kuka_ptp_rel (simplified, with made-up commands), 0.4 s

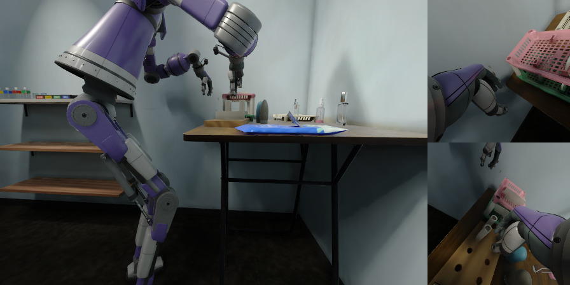R joints 63 39 -53 123 51 -71 9, 417 -28 889, 0 2 -100, 54 84 2, 23, tips 15 28 124, 24 66 125, 7 66 125, -10 40 66. L joints 33 58 -12 133 27 -98 70, 425 328 917, 0 0 -100, -82 -58 0, 43, tips 15 -18 124, 24 -75 126, 7 -76 125, -10 -40 66. Torso joints 435. Base. Camera -29 -830 806, 39 91 -16, 92 -40 0

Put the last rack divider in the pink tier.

R: PTP_REL {A1 -12.72, A2 16.06, A3 2.99, A4 8.16, A5 -1.14, A6 11.34, A7 -1.61}
R: GRIP(23.6)
L: GRIP(42.8)
